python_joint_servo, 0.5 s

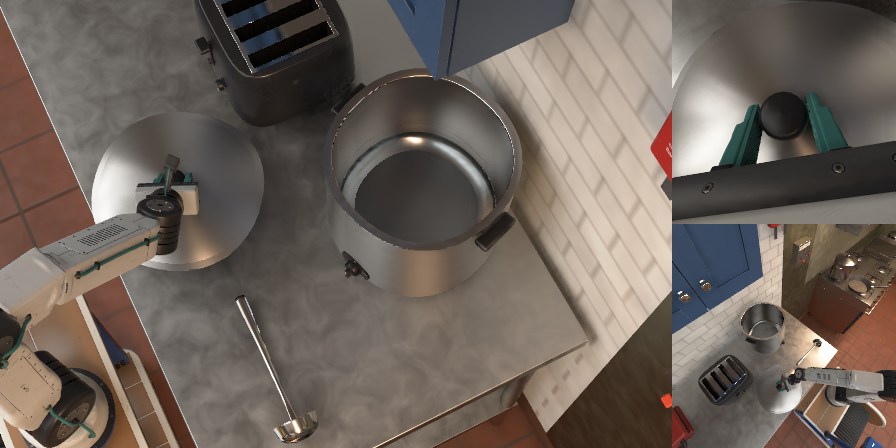R joints -26 -5 140 74 27 78, 605 255 114, 29 62 -72, 91 -43 0, 43. Camera 552 -636 2069, 14 32 -94, 90 -44 -2
arm.servo_j([-0.446, -0.083, 2.445, 1.286, 0.473, 1.355])
arm.gripper.move(0.043)

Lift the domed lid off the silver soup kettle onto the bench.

arm.servo_j([-0.473, 0.052, 2.509, 1.748, 0.426, 0.890])
arm.gripper.move(0.033)
